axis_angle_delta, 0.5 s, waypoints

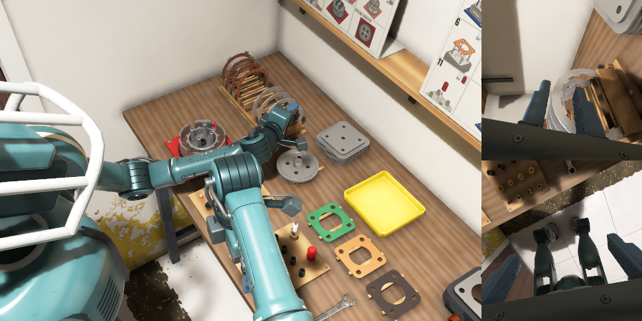R 349 -49 288, 0 0 -100, 0 -100 0, 110. L 650 416 110, 71 66 -25, -28 -5 -96, 30. Base. Camera 214 -482 1047, 21 63 -75, 95 -32 0

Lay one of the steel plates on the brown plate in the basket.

right position: 0.0 0.0 0.0
left position: 1.0 1.2 0.0; rotation: -0.63 -0.35 0.70 0.8; gripper: 0.2
base: 0.0 0.0 0.0
